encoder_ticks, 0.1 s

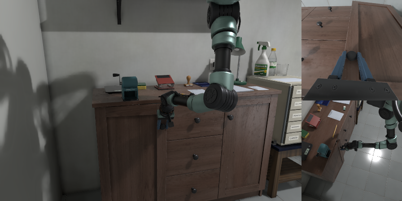R joints 66 -32 -35 111 -33 -48 25, 364 -133 224, 38 -48 -79, 78 63 0, 34. Torso joints 559. Camera -125 803 637, 50 -83 -25, -86 -51 -1
2795,1679,1647,3306,1667,1499,2332,34,559

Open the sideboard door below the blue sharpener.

2823,1567,1612,3322,1518,1530,2460,0,559
